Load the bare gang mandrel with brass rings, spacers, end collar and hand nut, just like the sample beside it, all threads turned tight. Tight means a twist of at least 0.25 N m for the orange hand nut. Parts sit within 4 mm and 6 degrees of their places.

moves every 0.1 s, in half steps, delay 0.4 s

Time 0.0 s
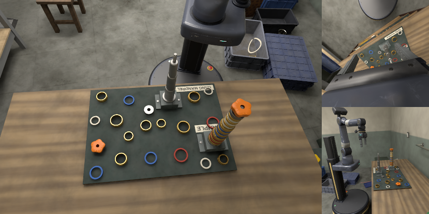C562 R508578382501600500598499481110e558510449

hold
B503496500
B509485500
B517472500
B523461501
B527456501
B527455501
B524460500
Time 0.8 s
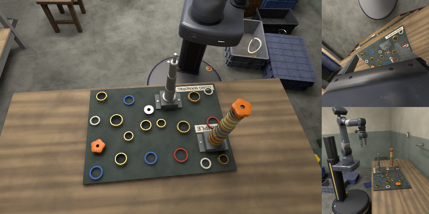C562 R502578379500600499598500481110e551510447

B519470500
B511482500
hold
hold
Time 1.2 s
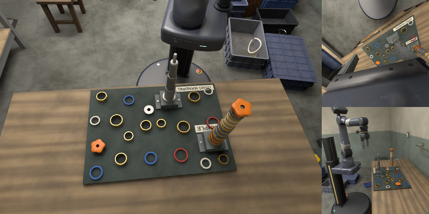C562 R480578371501600500598499481110e531510439

hold
hold
hold
hold
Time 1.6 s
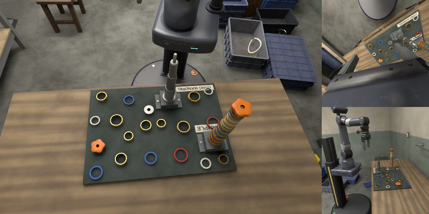C562 R476578370501600500598499481110e526510437

hold
R509502504502498501490
R523506505503492502480
R545514508506480506500
R563522510508468513481
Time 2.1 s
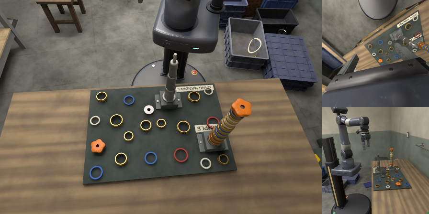C562 R476578369501600500598499481110e526510437

R563526498510458521500
R553526485510450528489
R543522471507444533500
R541520463505442532490
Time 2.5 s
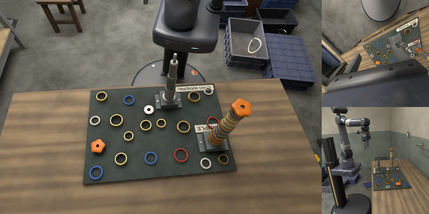C562 R485581371495600504600505496082e529510442

R547518457505444529500
R553518451503442528500
R560520449503440528500
R566524450504442527500
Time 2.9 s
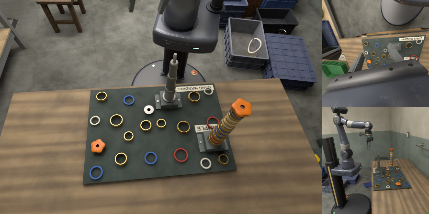C562 R496586365469595503589528537062e528510445

R571528451504442527500
R572532452504442527500
R575538456506442528500
R572546459510442528500
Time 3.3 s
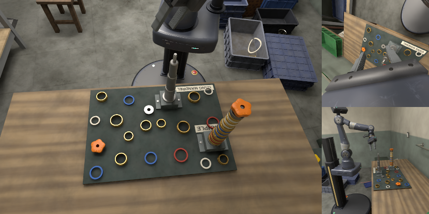C562 R509591355451586488556542571062e527510440

R565554459512444529500
R558562459511444531500
R549568458512444532500
R540574457515446532500
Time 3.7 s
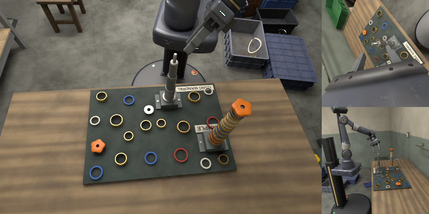C562 R526599345443576468509545589062e531511430

R525580454515446532500
R509584458518448531500
R485588464521456526500
R467590466522466521500
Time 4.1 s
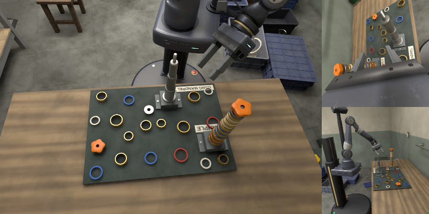C562 R537614335443566451461531587062e541515415

R450584460518480517500
R444574454513494509500
R455558456508502503500
R471542464502504501500
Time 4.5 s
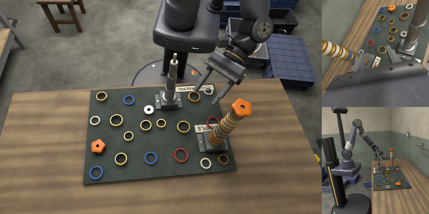C562 R536634327448563442430508571062e548523398

R484528477
R492516490
R497506498
hold
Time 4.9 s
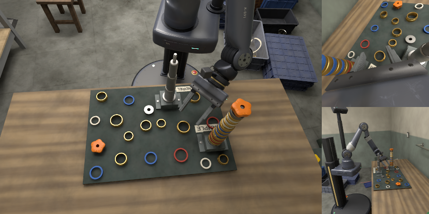C562 R528646318447565445428500570062e547530385

hold
hold
hold
R496498502
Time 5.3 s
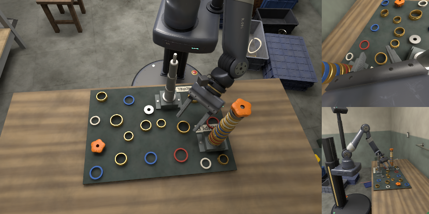C562 R526650316446564445429500570062e547534380

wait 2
R499498502
hold
R499500502
R497516505
R493534507
R493546507
R495548504
R498540503
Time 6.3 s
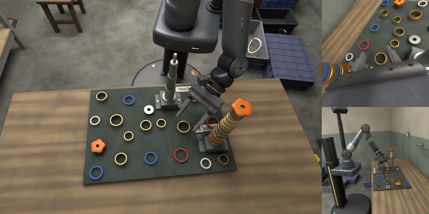C562 R526650316446564445429500570062e547534380

R499530502
R499518502
R499510502
hold
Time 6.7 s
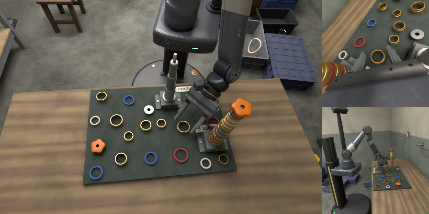C562 R525660317446564446429500570062e549542373

hold
R499498502500500500475
hold
hold
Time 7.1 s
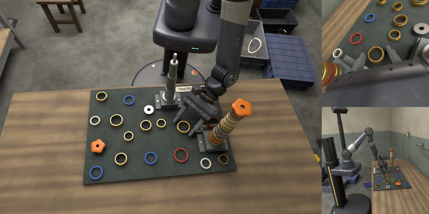C562 R525664317446564445429500570062e549544371

hold
hold
hold
R498488503
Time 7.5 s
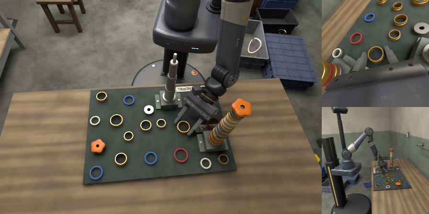C562 R525664317446564446429500570048e549544371

R498474506
R501450513
R504426519
R505408529
R505404537
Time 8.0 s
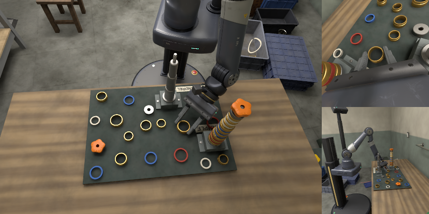C562 R525661318446564446429500570047e549542373

R507402540
R506402542500502500500
R504402545500506500500
R503404547502508501500
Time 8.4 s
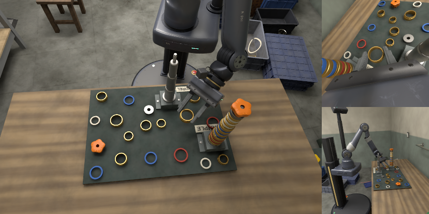C562 R526643323446564445429500570047e546528388

R500402548502512501500
R497402548500514500500
R489404546500514500500
R479406543500514500500
